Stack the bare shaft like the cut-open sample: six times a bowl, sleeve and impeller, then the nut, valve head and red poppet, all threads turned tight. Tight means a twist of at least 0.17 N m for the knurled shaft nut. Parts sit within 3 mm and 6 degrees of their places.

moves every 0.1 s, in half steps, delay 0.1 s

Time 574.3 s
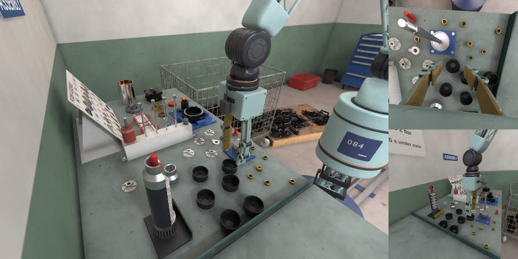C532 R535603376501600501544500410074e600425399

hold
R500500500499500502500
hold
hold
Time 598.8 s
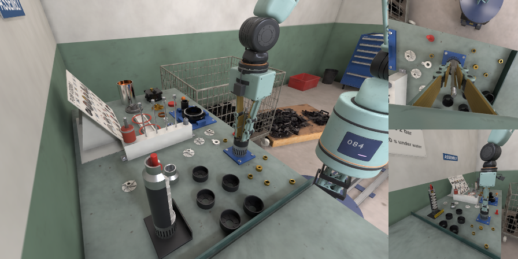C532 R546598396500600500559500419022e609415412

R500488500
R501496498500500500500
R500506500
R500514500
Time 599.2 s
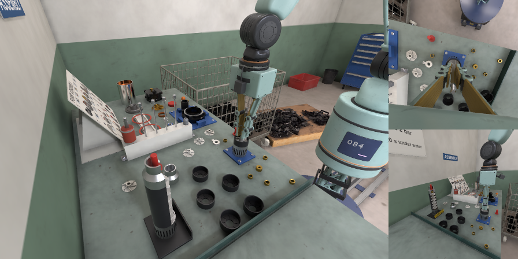C532 R546596396500600500559500419013e610414412

R500518500
R500516500
R500510500
hold
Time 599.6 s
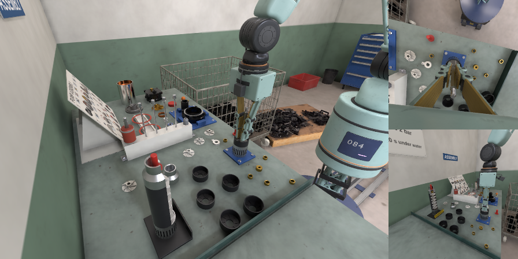C532 R546599396500600500559500419013e609415412

hold
R500488500
R500464500500500500540
R502430501500504500540
R500410500500508500540
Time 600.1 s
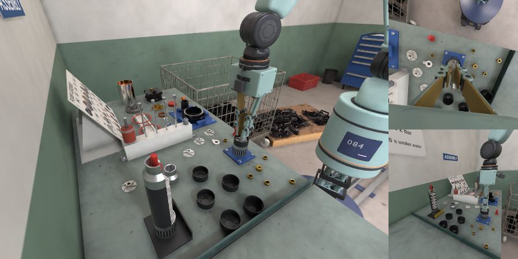C532 R546595396500600500559500419014e611413412

R500398500500508500540
R498396499500510500534
R500400500501510498500
R499408497501510498500
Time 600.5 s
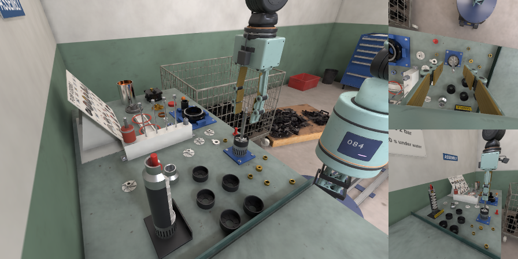C532 R546572396499600500553500415074e625404416

R493428487501508498500
R489454474501506498500
R482488452499506497500
R475514435499508497500
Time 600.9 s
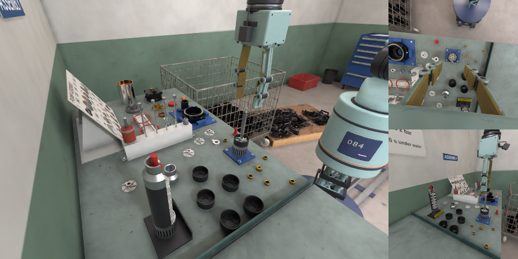C532 R545559393499600500548501412074e634399417

R469540425500508500500
R469556421500510500500
R472566424499510502500
R472574429497510501500
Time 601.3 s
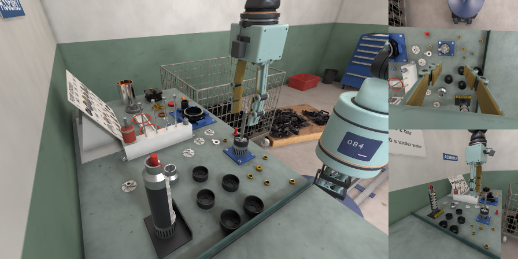C532 R539568377501600501542501409074e625406408

R474580434496510503500
R475584440496510503500
R480588447496510503500
R481590454496510503500
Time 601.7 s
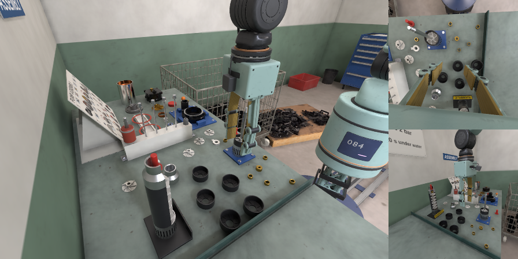C532 R534585363501600501535501406074e612416397

R487590464496510503500
R492584473498508504500
R494566486
R497546494496502503500
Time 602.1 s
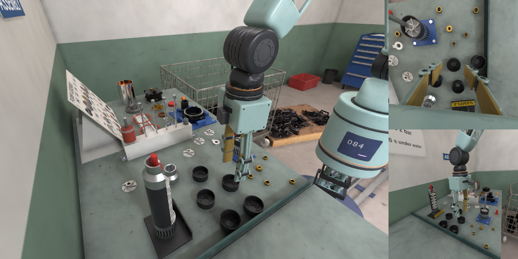C532 R531601356501600501529501404074e601428388

R500522500
hold
R500500500499500502500
hold
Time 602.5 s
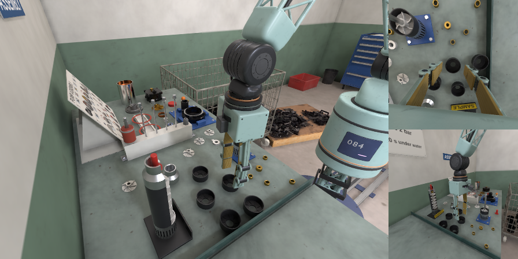C532 R531607355500600500528500404074e598431387

R500502500
R500516500
R500530500
R500538500
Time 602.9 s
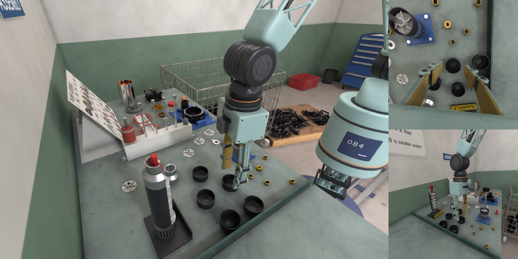C532 R531609355500600500528500404074e598432387

R500534500
R500522500
R500514500
hold
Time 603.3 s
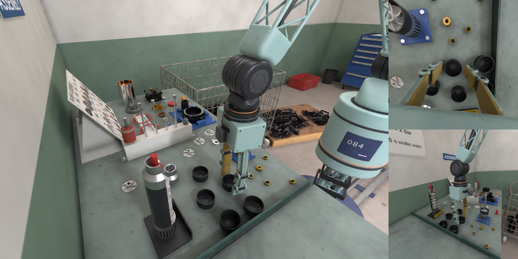C532 R531615355500600500528500404074e594436385

hold
hold
R500500500500500500479
hold
hold
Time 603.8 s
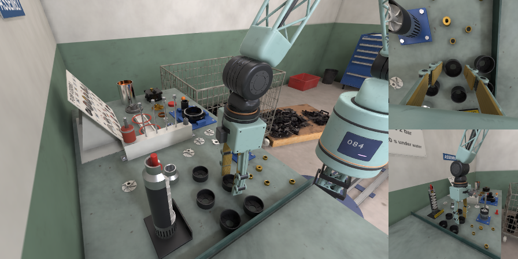C532 R531616355500600500528500404073e594436385

hold
hold
hold
R499488502500500500494
R501470503
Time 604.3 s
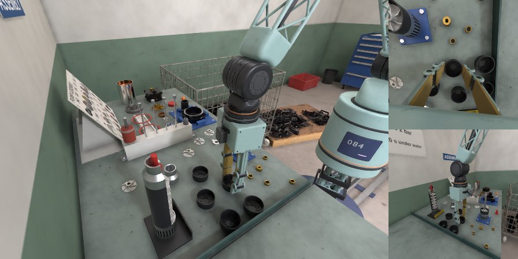C532 R531616355500600500528500404057e594436385

R503446506
R506426514
R510412528
R513408536
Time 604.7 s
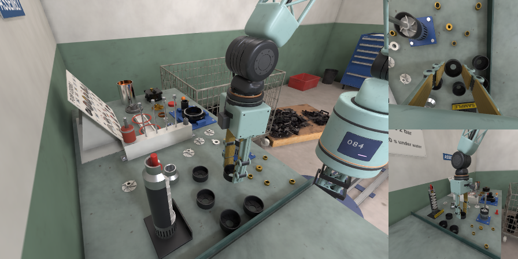C532 R532603358499600500528500404057e600429388

R514410541
R518412543
R519414546
R519416550
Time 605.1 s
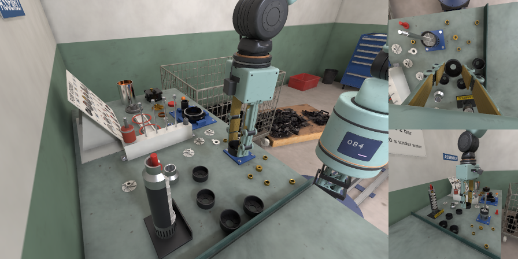C532 R535584367499600499528499404057e611417397

R520418553
R520420556
R521420559
R522424561
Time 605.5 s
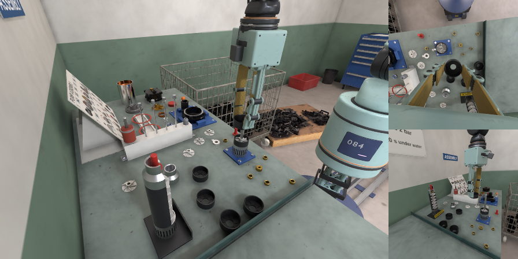C532 R539566378499600499528499404057e624406407

R524434562
R523450559
R520476553
R516504542
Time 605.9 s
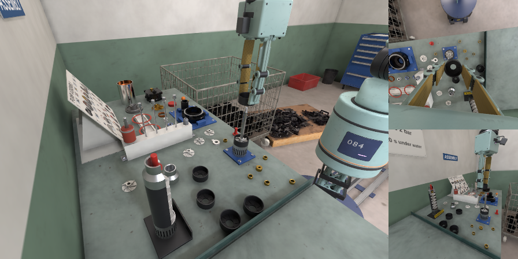C532 R544554391499600498528499404057e635399416

R510524528
R504534513
R502528505
R499514502
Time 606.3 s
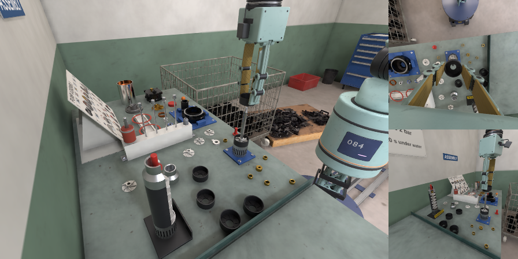C532 R546559396500600500528499404057e635398418

hold
hold
R500516500
R500536500
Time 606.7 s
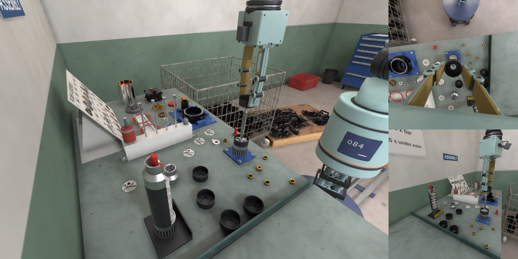C532 R546560396500600500528500404057e634399418

R500560500
R503572499
R500582500
R500586500
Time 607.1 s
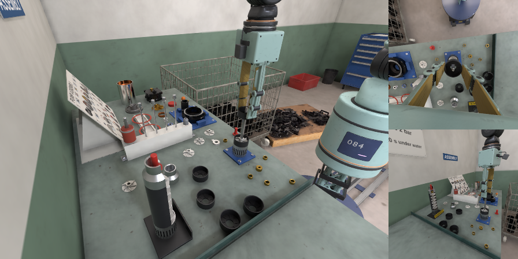C532 R546573396501600500528500404057e627403416

R500586500
R500578500
R500560500
R500542500
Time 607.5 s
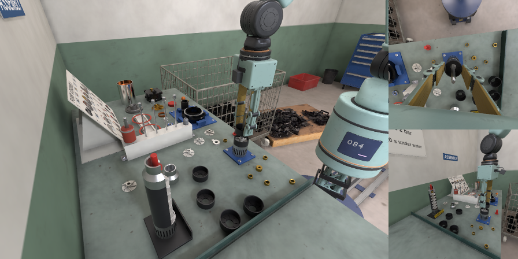C532 R546591396501600500528500404057e615410413

R500524500
R500518500
hold
hold
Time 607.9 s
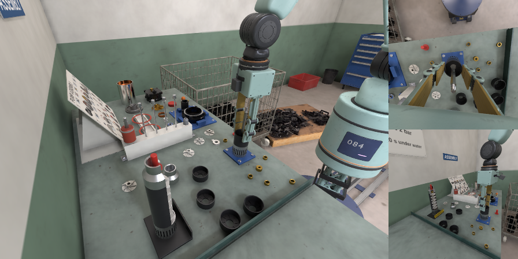C532 R546596396500600500528500404057e611414412

R502502501500500500510
R500502500500500500509
hold
R500500500
R502496501
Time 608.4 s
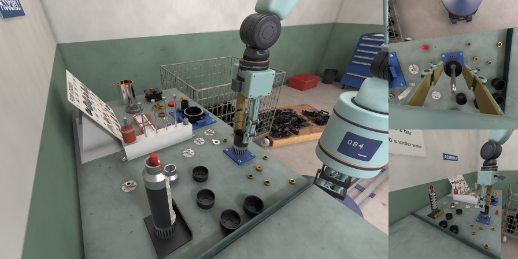C532 R546596396500600500528500404066e610414412

R500478500
R500456500500500500464
R500430500
R500416500
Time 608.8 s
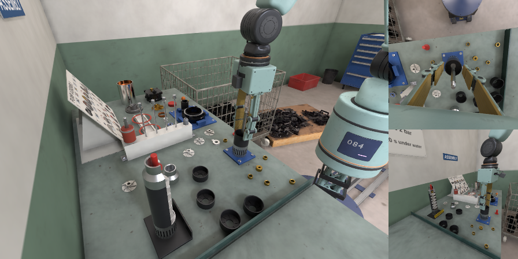C532 R546592396500600500528500404057e614411413

R500404500
R500402500
R500414500
R504428497
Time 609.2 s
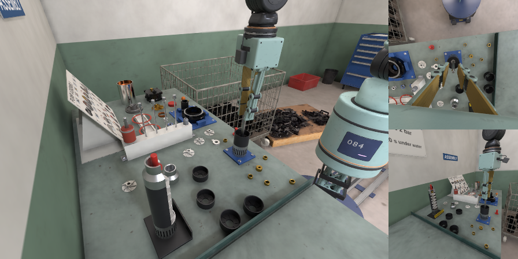C532 R547572396499600500528500404030e627403416

R522454493
R542478488
R561508482
R569532480
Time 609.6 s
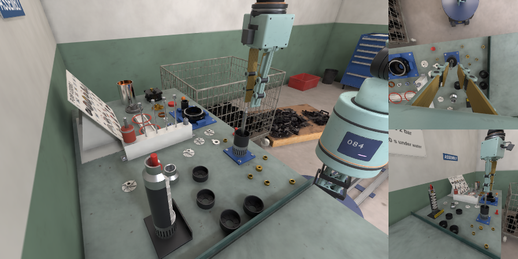C532 R551561395499600500528500404030e636398418

R568558482
R556576484
R542588488
R532594490
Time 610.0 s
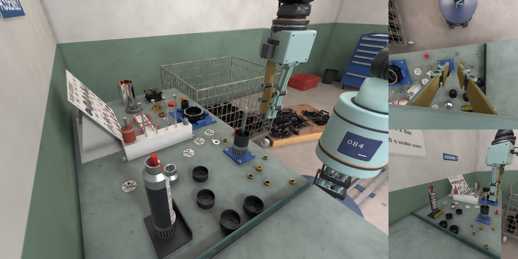C532 R565572391499600500528501404030e638398414

R523598494
R516598495
R510592498
R507582499
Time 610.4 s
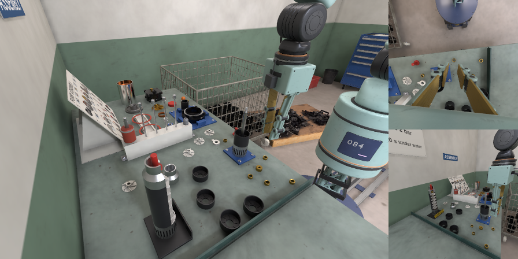C532 R570593389500600500528500404030e624406408

R504562500
R503542499
R500520500
hold
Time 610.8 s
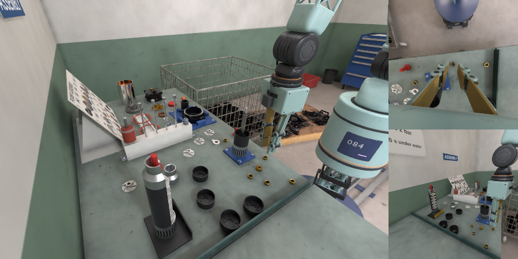C532 R571607389500600500528500404030e613414404

hold
hold
R500516500
R500532500
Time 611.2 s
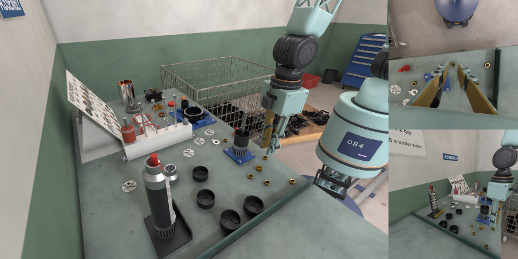C532 R571608389500600500528500404030e613414404

R500542500
R500538500
R500528500
R500518500
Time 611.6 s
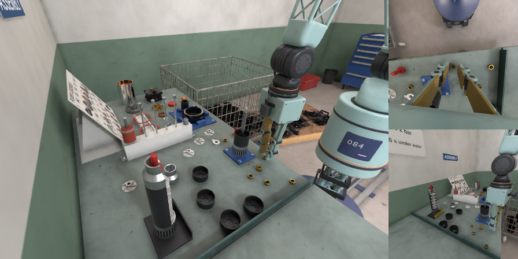C532 R571616389500600500528500404030e606419401

hold
R502502501
hold
R500500500500500500481
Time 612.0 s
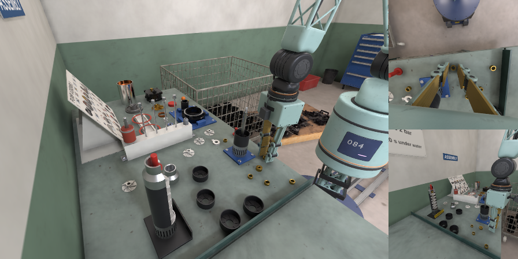C532 R571618389500600500528500404030e604421401

hold
hold
hold
hold
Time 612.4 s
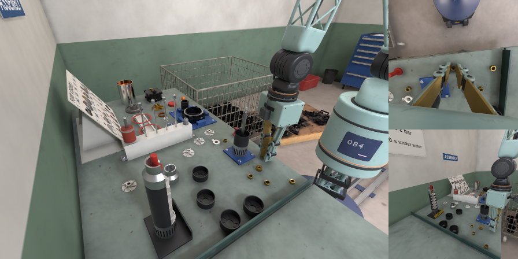C532 R571618389500600500528500404017e604421401

hold
R500496500
R500478500500500500494
R500452500
R497424501
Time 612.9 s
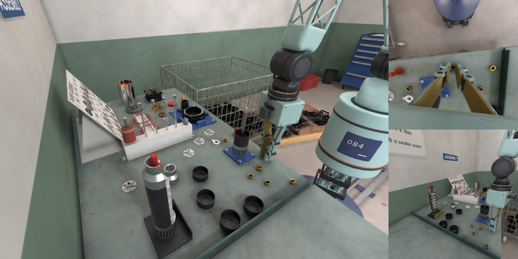C532 R571616389500600500528500404017e606420401

R495406502
R492396503
R487394502
R479394505
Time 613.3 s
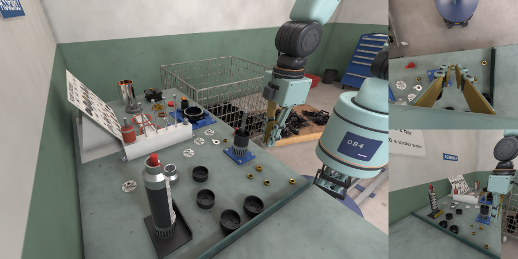C532 R570598389499600499528500404017e621408407

R473394508
R466398509
R456402511
R445410514
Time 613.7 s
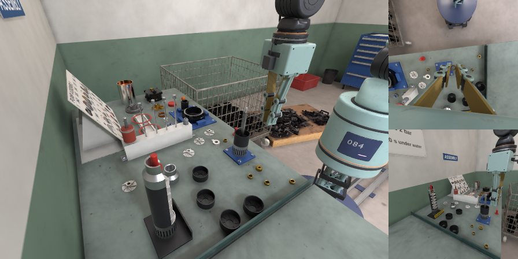C532 R565575391499600499528499404017e636398414

R436422518
R434450518
R438480515
R454510510
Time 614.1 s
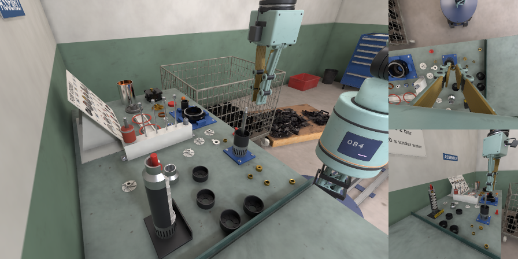C532 R554559394500600499528499404017e639397418

R474526507
R489520503
R497508501
R500500500
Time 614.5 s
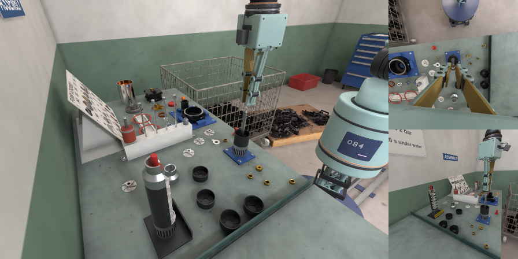C532 R547561396501600500528499404017e633400418

hold
R500502500
R500510500
R500518500
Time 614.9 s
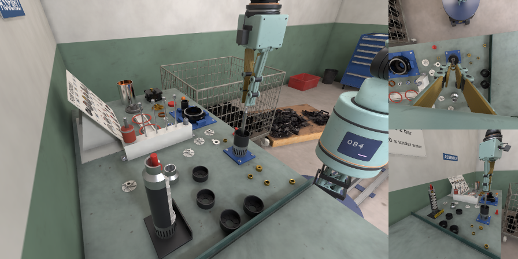C532 R546562396500600500528500404017e633400418

R500524500
R500524500
R498524499
R500524500
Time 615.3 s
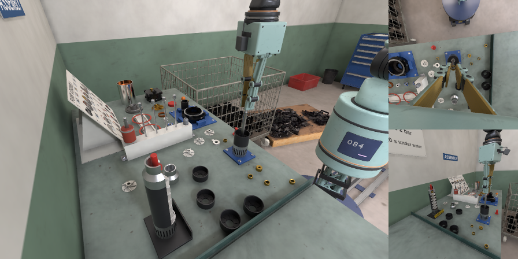C532 R546566396500600500528500404017e630401417

R500526500
R500530500
R500544500
R500560500
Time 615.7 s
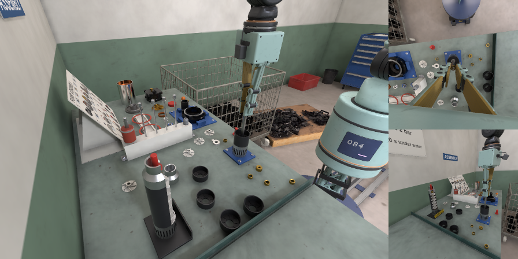C532 R546572396500600500528500404017e626403416

R500574500
R500574500
R500560500
R500540500
